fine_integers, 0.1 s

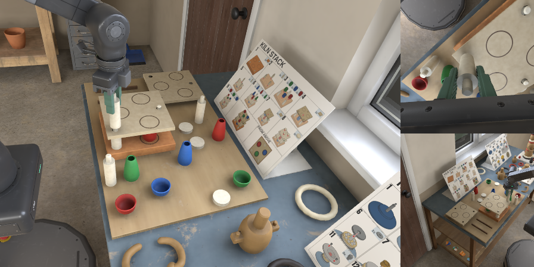R 391 82 197, -1 0 -100, 48 88 0, 29. Base. Camera 386 -615 724, 27 70 -66, 96 -25 13
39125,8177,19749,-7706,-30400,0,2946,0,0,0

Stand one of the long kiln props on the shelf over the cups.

39087,8133,19571,-7703,-30397,-4,2347,-5,-2,-1
